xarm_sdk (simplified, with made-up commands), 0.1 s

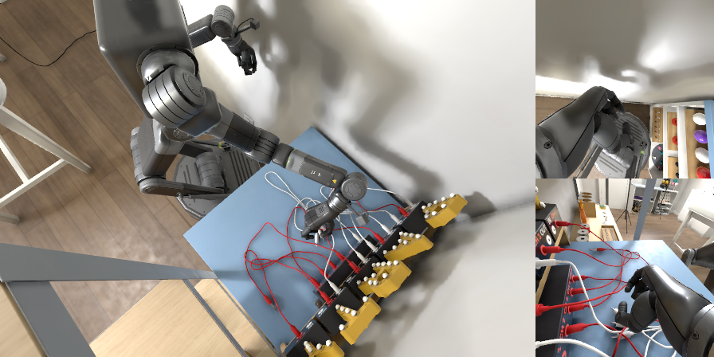R 291 -544 69, -5 -46 -89, -99 10 0, 10, tips 17 29 107, 17 65 108, 7 44 74, -10 40 66, -21 39 59. L 261 114 110, 3 -64 -77, -54 -66 53, 8, tips 18 -31 106, 18 -63 108, 7 -44 74, -10 -41 66, -21 -39 60. Base. Camera 77 -608 940, 13 33 -94, 96 -30 3
right.set_servo_cartesian([291.4, -544.1, 69.4, -179.9, -27.4, -96.1])
right.set_gripper_position(86)
right.move_thumb(17.3, 29.5, 106.5)
right.move_index(17.5, 64.5, 108.1)
right.move_middle(6.6, 43.7, 74.0)
right.move_ring(-10.1, 40.0, 65.8)
right.move_little(-21.4, 38.7, 59.2)
left.set_servo_cartesian([260.9, 114.2, 109.9, 145.7, -21.3, -25.4])
left.set_gripper_position(68)
left.move_thumb(17.5, -30.7, 106.3)
left.move_index(18.2, -63.0, 108.2)
left.move_middle(6.5, -43.7, 73.7)
left.move_ring(-9.8, -40.6, 65.9)
left.move_little(-21.3, -38.8, 59.5)
base.move(0.0, 0.0, 0.0)

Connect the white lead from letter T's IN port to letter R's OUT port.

right.set_servo_cartesian([292.0, -544.1, 67.7, -179.9, -27.3, -96.3])
right.set_gripper_position(84)
right.move_thumb(17.3, 28.9, 105.9)
right.move_index(17.4, 64.3, 108.0)
right.move_middle(6.6, 43.2, 74.2)
right.move_ring(-10.2, 40.0, 65.7)
right.move_little(-21.1, 38.6, 59.2)
left.set_servo_cartesian([260.7, 114.5, 109.9, 145.7, -21.3, -25.4])
left.set_gripper_position(69)
left.move_thumb(18.0, -30.7, 106.1)
left.move_index(18.2, -63.7, 108.2)
left.move_middle(6.5, -43.0, 73.7)
left.move_ring(-9.9, -40.3, 65.2)
left.move_little(-21.1, -38.8, 59.7)
